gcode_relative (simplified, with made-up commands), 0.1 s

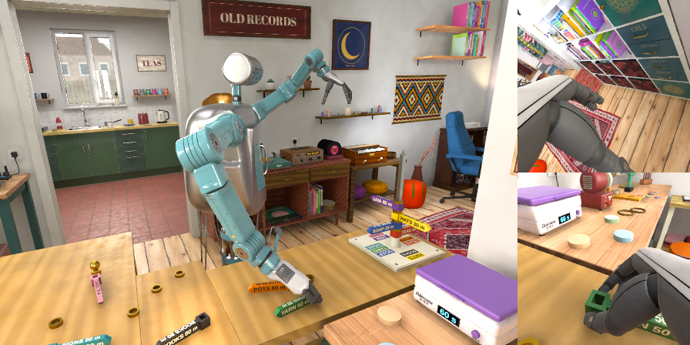R 324 -533 19, 49 38 -79, 61 -79 -1, 17, tips 15 25 125, 15 70 125, 6 44 74. L 468 229 495, 0 0 -100, -100 0 0, 96, tips 15 12 123, 21 -106 124, 4 -106 125. Base. Camera 278 -1252 559, -12 96 -26, 99 11 -3

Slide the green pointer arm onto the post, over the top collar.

T1 G91 G1 X0.0 Y0.0 Z0.0 A0.0 B0.0 C0.0 S11.2
T1 M100 (thumb) 0.0 1.6 0.0
T1 M100 (index) 0.0 -1.2 0.0
